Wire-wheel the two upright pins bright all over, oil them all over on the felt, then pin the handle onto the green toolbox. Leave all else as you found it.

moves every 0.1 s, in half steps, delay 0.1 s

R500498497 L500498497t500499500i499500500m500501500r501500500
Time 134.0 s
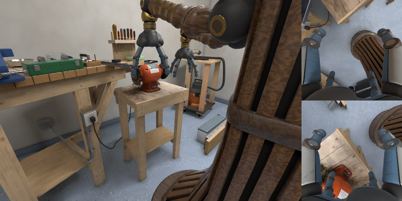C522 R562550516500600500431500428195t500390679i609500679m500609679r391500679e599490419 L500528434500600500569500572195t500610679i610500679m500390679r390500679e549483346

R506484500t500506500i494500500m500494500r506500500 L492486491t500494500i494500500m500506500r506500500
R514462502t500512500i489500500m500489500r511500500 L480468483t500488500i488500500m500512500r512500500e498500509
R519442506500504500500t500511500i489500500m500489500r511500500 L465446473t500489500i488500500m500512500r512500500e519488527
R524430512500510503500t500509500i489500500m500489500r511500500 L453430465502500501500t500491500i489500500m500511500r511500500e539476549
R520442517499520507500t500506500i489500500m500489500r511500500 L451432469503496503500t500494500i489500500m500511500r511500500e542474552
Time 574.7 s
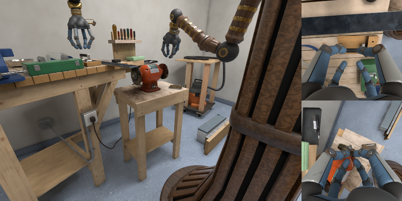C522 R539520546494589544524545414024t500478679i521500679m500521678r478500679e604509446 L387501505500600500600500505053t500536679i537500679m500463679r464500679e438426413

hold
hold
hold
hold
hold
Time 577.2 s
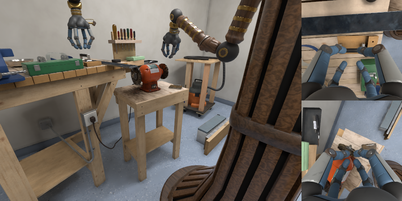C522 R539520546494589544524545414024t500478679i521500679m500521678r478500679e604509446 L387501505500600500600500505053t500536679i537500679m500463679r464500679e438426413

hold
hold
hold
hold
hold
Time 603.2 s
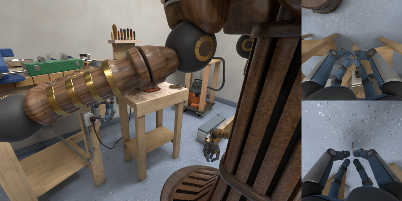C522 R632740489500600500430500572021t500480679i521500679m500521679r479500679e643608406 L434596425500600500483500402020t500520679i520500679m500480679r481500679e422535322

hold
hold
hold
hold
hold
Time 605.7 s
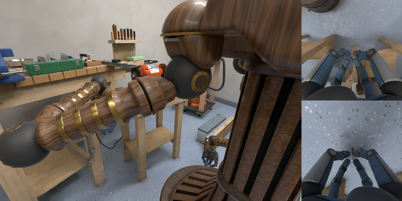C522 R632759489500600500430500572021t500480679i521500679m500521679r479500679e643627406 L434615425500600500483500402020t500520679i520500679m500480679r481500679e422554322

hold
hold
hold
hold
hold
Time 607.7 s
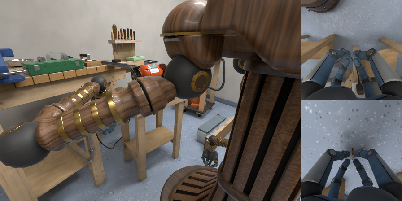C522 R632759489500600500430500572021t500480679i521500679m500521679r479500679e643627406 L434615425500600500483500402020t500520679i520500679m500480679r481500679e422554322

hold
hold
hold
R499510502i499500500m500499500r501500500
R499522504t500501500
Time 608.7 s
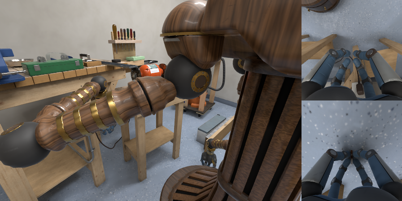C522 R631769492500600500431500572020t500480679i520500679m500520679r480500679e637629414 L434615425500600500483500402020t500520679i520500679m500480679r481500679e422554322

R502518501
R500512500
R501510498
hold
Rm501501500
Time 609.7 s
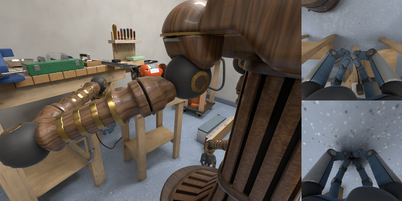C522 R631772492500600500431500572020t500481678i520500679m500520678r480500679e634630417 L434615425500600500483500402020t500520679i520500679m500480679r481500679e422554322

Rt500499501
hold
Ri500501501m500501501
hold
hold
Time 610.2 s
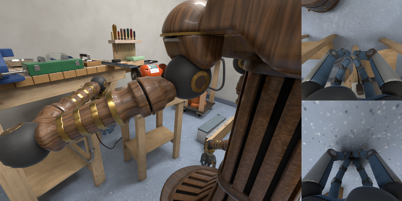C522 R631772492500600500430500572019t500481678i520500679m500520678r480500678e634630417 L434615425500600500483500402020t500520679i520500679m500480679r481500679e422554322

hold
hold
Rr500499501
hold
Rt500498501
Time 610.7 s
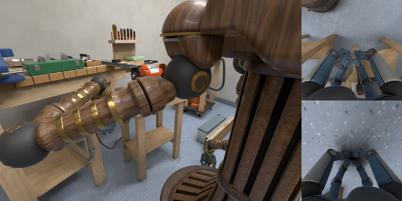C522 R631772492500600500430500572019t500481679i520500679m500520679r481500679e634630417 L434615425500600500483500402020t500520679i520500679m500480679r481500679e422554322

Rm500501501
hold
Rr499500501
hold
hold
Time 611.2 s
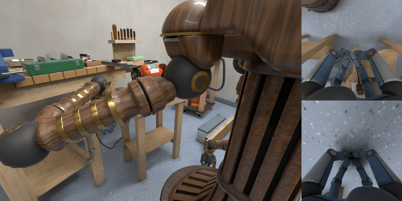C522 R631772492500600500430500572019t500480679i520500679m500519679r481500679e634629417 L434615425500600500483500402020t500520679i520500679m500480679r481500679e422554322

Rm500502501
Rt500498501
Ri500502501r498500501
hold
hold
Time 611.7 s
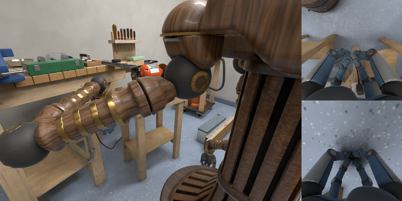C522 R631772492500600500430500572019t500480679i520500679m500519679r481500679e634629417 L434615425500600500483500402020t500520679i520500679m500480679r481500679e422554322

hold
R501506498
R500504497t500502500i497501500m500498500r502500500
Rt500505500i494500500m500495500r505500500
R501504498
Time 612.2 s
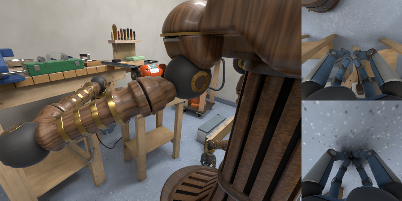C522 R631772492500600500430500572019t500481679i519500679m500519679r480500679e634630417 L434615425500600500483500402020t500520679i520500679m500480679r481500679e422554322

Rt500505500i494500500m500494500r506500500
Rt500505500i493500499m500494500r506500500
Rt500505500i492500499m500494500r506500500
Rt500505499i492500498m500494499r507500499
Rt500506500i492500499m500494499r507500499
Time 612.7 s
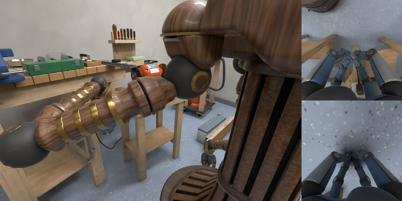C522 R631772492500600500430500572004t500488680i513500680m500512680r488500680e634629417 L434615425500600500483500402020t500520679i520500679m500480679r481500679e422554322

Rt500503498i494500497m500495497r505500497
R501506498500500500500t500505497i491500495m500492495r508500495
hold
Rt500507497i491501495m501491496r510500495
hold
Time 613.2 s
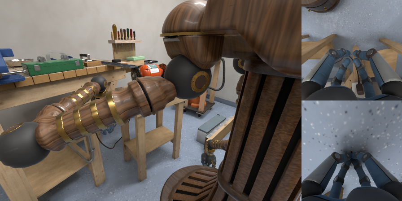C522 R631772492500600500431500572001t500490679i511499680m499510679r489500680e634629417 L434615425500600500483500402020t500520679i520500679m500480679r481500679e422554322

hold
hold
R501504498
R501500498
R501494498
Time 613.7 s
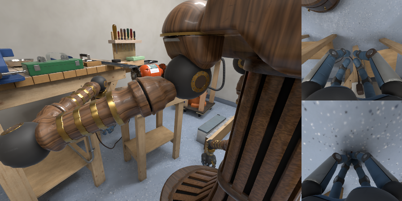C522 R631772492500600500430500572000t500491679i511499680m499510680r489501680e634629417 L434615425500600500483500402020t500520679i520500679m500480679r481500679e422554322

R500486500t500505497r510499495
R500478500
R500474500
R500468500
R500464500
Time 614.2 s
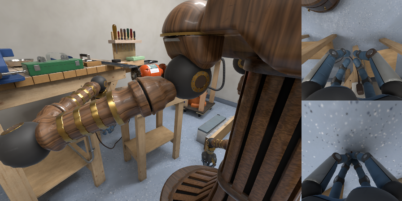C522 R631766492500600500430500572000t500490679i511499680m500510680r489501680e637629413 L434615425500600500483500402020t500520679i520500679m500480679r481500679e422554322

R500468500
R501476498
hold
R500498500
hold
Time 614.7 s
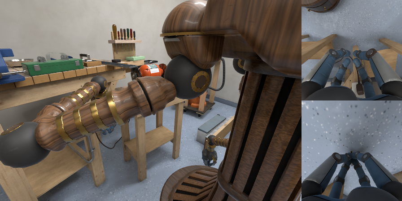C522 R631760492500600500430500572000t500490679i511499680m500510680r489501680e641628409 L434615425500600500483500402020t500520679i520500679m500480679r481500679e422554322

hold
hold
hold
hold
hold
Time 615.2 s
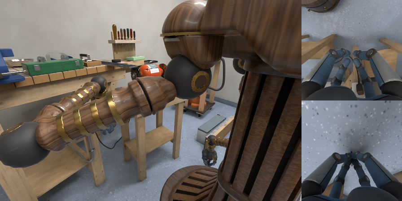C522 R631760492500600500430500572000t500490679i511499680m500510680r489501680e641628409 L434615425500600500483500402020t500520679i520500679m500480679r481500679e422554322

hold
hold
hold
hold
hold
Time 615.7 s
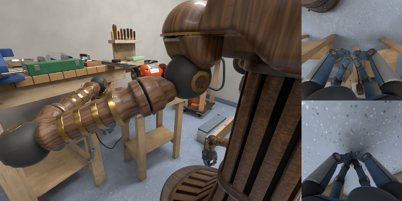C522 R631760492500600500430500572000t500490679i511499680m500510680r489501680e641628409 L434615425500600500483500402020t500520679i520500679m500480679r481500679e422554322

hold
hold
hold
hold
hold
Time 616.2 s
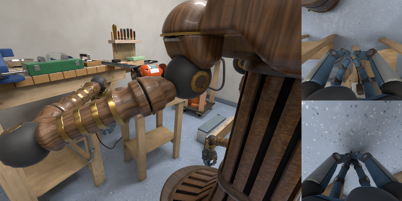C522 R631760492500600500430500572000t500490679i511499680m500510680r489501680e641628409 L434615425500600500483500402020t500520679i520500679m500480679r481500679e422554322

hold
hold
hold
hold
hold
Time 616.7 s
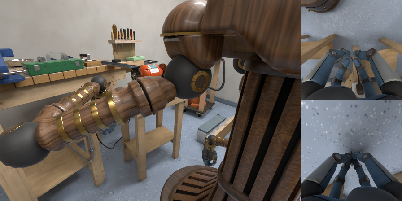C522 R631760492500600500430500572000t500490679i511499680m500510680r489501680e641628409 L434615425500600500483500402020t500520679i520500679m500480679r481500679e422554322

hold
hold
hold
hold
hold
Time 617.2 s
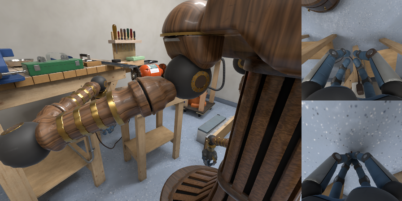C522 R631760492500600500430500572000t500491679i511499680m500510680r489501680e641628409 L434615425500600500483500402020t500520679i520500679m500480679r481500679e422554322

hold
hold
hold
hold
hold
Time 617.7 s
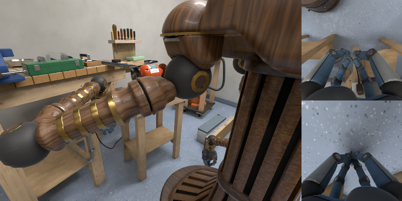C522 R631760492500600500430500572000t500491679i511499680m500510680r489501680e641628409 L434615425500600500483500402020t500520679i520500679m500480679r481500679e422554322

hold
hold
R500498500
R500494500e502494501 L501492498e500494503
R500486500e500486503 L501484498e500486503
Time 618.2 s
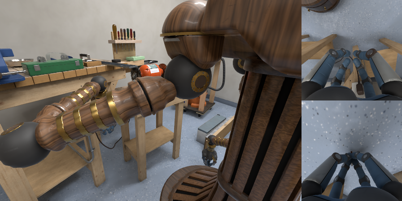C522 R631759492500600500430500572000t500491679i511499680m500510680r489501680e641628409 L434615425500600500483500402020t500520679i520500679m500480679r481500679e422554322

R500480500e499478502 L500478500e500480503
R500474500e499474502 L502474501e500474503
R500468500e499468502 L503468500e500468503
R501464498e499462502 L501462498e499462502
R501458498e500460500 L501456498e499460502
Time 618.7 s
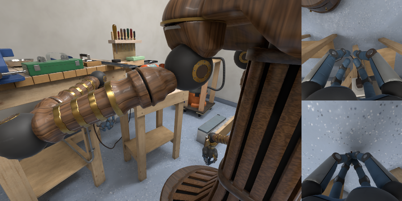C522 R631752492500600500430500572000t500491679i511499680m500510680r489501680e641621409 L434607425500600500483500402020t500520679i520500679m500480679r481500679e422547322

R500452500e503460497 L503450500e499458502
R500452500e503460497 L503450500e497458503
R500456500e500460500 L503454500e499458504
R500458500e499460502 L503456500e500460503
R500460500e499460502 L501458498e500460503
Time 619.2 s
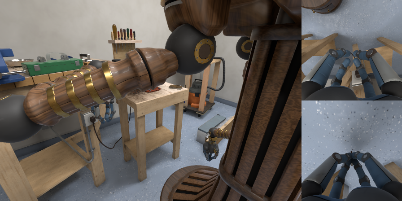C522 R631739492500600500430500572000t500491679i511499680m500510680r489501680e642610408 L434594425500600500483500402020t500520679i520500679m500480679r481500679e422535322

R502460501e500460503 L501460498e499460502
R502460501e500460503 L500458500e500460503
R500460500e499460502 L502456501e500460503
R500462500e497460503 L503460500e500460503
R500460500e499460502 L503460500e499460502
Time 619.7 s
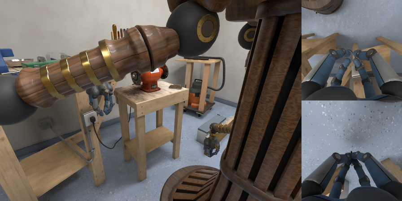C522 R631728492500600500431500572000t500491679i511499680m500510680r489501680e642598408 L434583425500600500483500402020t500520679i520500679m500480679r481500679e422524322

R500460500e499460502 L501458498e499460502
R501458498e500460500 L501456498e499460502
R500458500e499460502 L503458500e500460503
R500462500e497460503 L503460500e500462503
R500460500e499460502 L503458500e500460503
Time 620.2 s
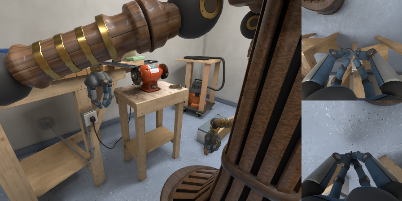C522 R631717492500600500430500572000t500491679i511499680m500510680r489501680e642587408 L434572425500600500483500402020t500520679i520500679m500480679r481500679e422513322

R501458498e500460500 L501456498e499460502
R501460498e499460502 L501458498e499460502
R502462501e497460503 L503460500e500460503
R502458501e499460502 L503458500e500460503
R500458500e499460502 L503458500e500460503
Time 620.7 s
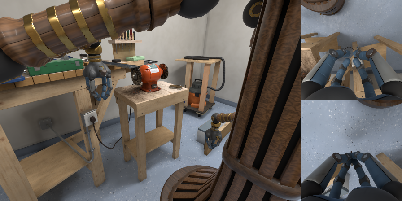C522 R631705492500600500430500572000t500491679i511499680m500510680r489501680e642576408 L434560425500600500483500402020t500520679i520500679m500480679r481500679e422501322

R500462500e497460503 L501458498e500460503
R500460500e499460502 L501456498e500460503
R501460498e500460500 L503458500e500460503
R501458498e500460500 L503458500e499460504
R502460501e499460502 L503460500e500460503
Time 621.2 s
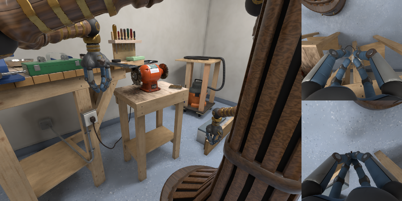C522 R631694492500600500430500572000t500491679i511499680m500510680r489501680e642564408 L434549425500600500483500402020t500520679i520500679m500480679r481500679e422490322

R502460501e497460503 L503458500e500460503
R500460500e499460502 L501458498e500460503
R500460500e499460502 L501458498e499460502
R501460498e499460502 L503458500e500460503
R501458498e499460502 L503456500e499458504
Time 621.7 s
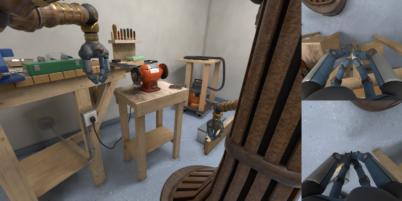C522 R631683492500600500430500572000t500491679i511499680m500510680r489501680e641553408 L434538425500600500483500402020t500520679i520500679m500480679r481500679e422479322

R501458498e499460502 L503458500e500458503
R502458501e500460503 L503456500e500458503
R502460501e500460503 L503458500e500460503
R500462500e497460503 L503460500e500462503
R500460500e499460502 L501458498e500460503
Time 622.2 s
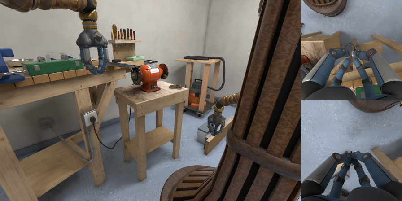C522 R631671492500600500431500572000t500491679i511499680m500510680r489501680e642541408 L434526425500600500483500402020t500520679i520500679m500480679r481500679e422467322

R501460498e499460502 L501458498e499460502
R501464498e497460503 L503462500e500462503
R500470500e494462508 L503468500e502464501
R502476501e494470508 L503476500e502472501
R503484500e497482503 L503482500e500482503
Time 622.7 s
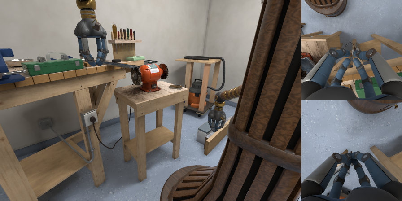C522 R631662492500600500430500572000t500491679i511499680m500510680r489501680e641530409 L434517425500600500483500402020t500520679i520500679m500480679r481500679e422456322

R501490498e500492500 L503488500
hold
hold
L501496498
hold
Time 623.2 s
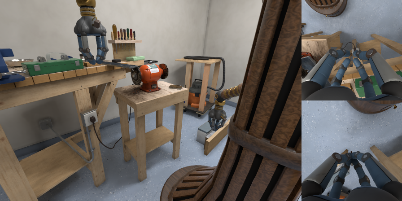C522 R631660492500600500430500572000t500491679i511499680m500510680r489501680e641528409 L434515425500600500483500402020t500520679i520500679m500480679r481500679e422454322

R501492498e499494502 L503490500e500494503
R501478498e499480502 L503478500e500480503
R502464501e499466502 L503462500e499464502
R502452501e501460498 L504450498e497456503
R501448498e504458495 L504446498e497456503
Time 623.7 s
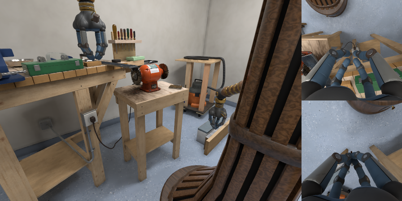C522 R631654492500600500430500572000t500491679i511499680m500510680r489501680e641523409 L434509425500600500483500402020t500520679i520500679m500480679r481500679e422449322

R501454498e501460498 L503452500e499458504
R502460501e499460504 L503460500e499460504
R502464501e498460506 L503462500e500460503
R500472500e492462509 L503468500e502464501
R500486500e494478508
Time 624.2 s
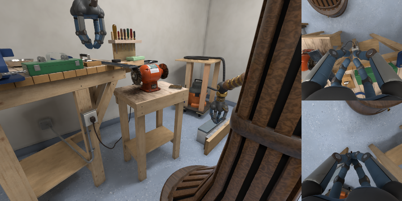C522 R631642492500600500431500572000t500491679i511499680m500510680r489501680e642512408 L434497425500600500483500402020t500520679i520500679m500480679r481500679e422437322

hold
hold
hold
hold
hold
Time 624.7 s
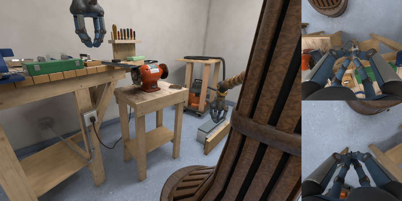C522 R631641492500600500430500572000t500491679i511499680m500510680r489501680e641509409 L434496425500600500483500402020t500520679i520500679m500480679r481500679e422435322

hold
hold
hold
hold
hold
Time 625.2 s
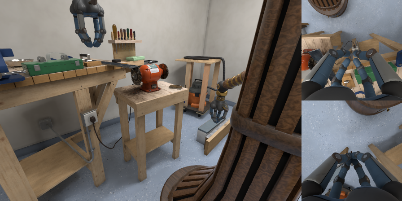C522 R631641492500600500430500572000t500491679i511499680m500510680r489501680e641509409 L434496425500600500483500402020t500520679i520500679m500480679r481500679e422435322

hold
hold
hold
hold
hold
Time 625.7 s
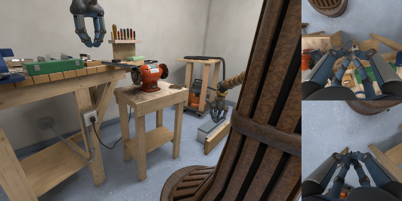C522 R631641492500600500430500572000t500491679i511499680m500510680r489501680e641509409 L434496425500600500483500402020t500520679i520500679m500480679r481500679e422435322

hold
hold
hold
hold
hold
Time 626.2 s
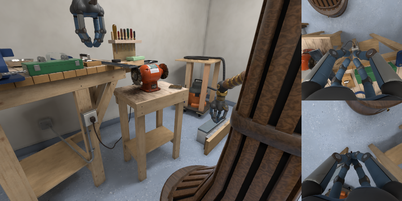C522 R631641492500600500430500572000t500491679i511499680m500510680r489501680e641509409 L434496425500600500483500402020t500520679i520500679m500480679r481500679e422435322

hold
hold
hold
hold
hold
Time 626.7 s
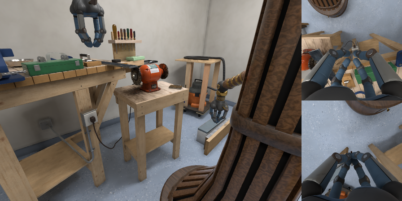C522 R631641492500600500430500572000t500491679i511499680m500510680r489501680e641509409 L434496425500600500483500402020t500520679i520500679m500480679r481500679e422435322

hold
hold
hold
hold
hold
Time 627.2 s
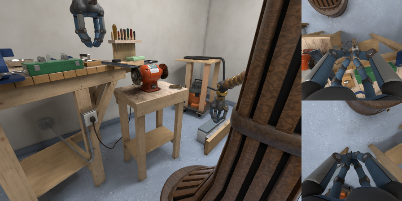C522 R631641492500600500430500572000t500491679i511499680m500510680r489501680e641509409 L434496425500600500483500402020t500520679i520500679m500480679r481500679e422435322

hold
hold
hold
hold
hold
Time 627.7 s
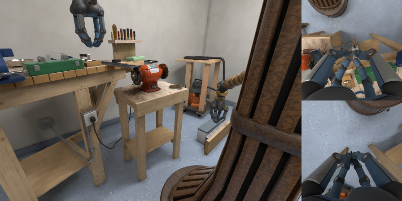C522 R631641492500600500430500572000t500491679i511499680m500510680r489501680e641509409 L434496425500600500483500402020t500520679i520500679m500480679r481500679e422435322

R493478502503494503500
R482454506507488504500
R471432509512480505500
R461414514516474506500
R457406516516474506500
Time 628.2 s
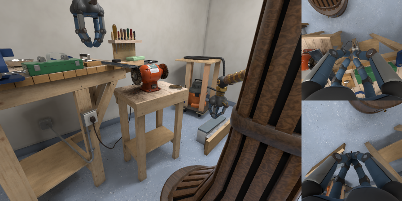C522 R626629494497600506423494563000t500491679i511499680m500510680r489501680e646507403 L434496425500600500483500402020t500520679i520500679m500480679r481500679e422435322

R456404515516474506500
R456406515519472506500
R457406516519472506500
R457404516519472503500
R460404516519472503500
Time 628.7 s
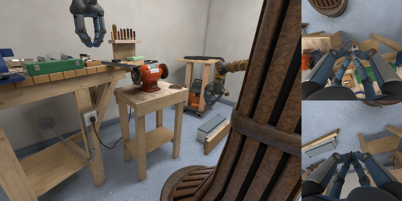C522 R613603499490597522410482539000t500491679i511499680m500510680r489501680e658501394 L434496425500600500483500402020t500520679i520500679m500480679r481500679e422435322

R457406516519474503500
R457406516520474501500
R457406516521474500500
R456406515521474500500 L503496500
R456408512523474498500 L510490506502496494500
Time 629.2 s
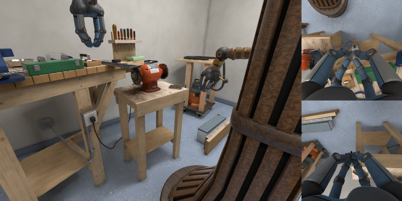C522 R600576503483592536403477511000t500491679i511499680m500510680r489501680e666496391 L434496425500600500483500402020t500520679i520500679m500480679r481500679e422435322

R453412509521476497500 L520482517503490487500
R449416504521478497500 L532472527505482478500
R447422497521478494500 L541468535506478471500
R445428490521478494500 L546468539506476465500
R439432485521480494500 L544470538504476464500
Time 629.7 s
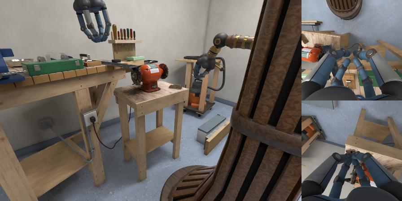C522 R586552505477584549403482485000t500491679i511499680m500510680r489501680e671494392 L442490432519598506498506400020t500520679i520500679m500480679r481500679e423439325

R436438480519480493500 L544476538503476466500e507528522
R436442477519480493500 L544480538503478466500e509528523
R434444473519482493500 L544482538501478464500
R432446471518482491500 L547486537500478463500
R432446471519482490500 L546490539497480463500
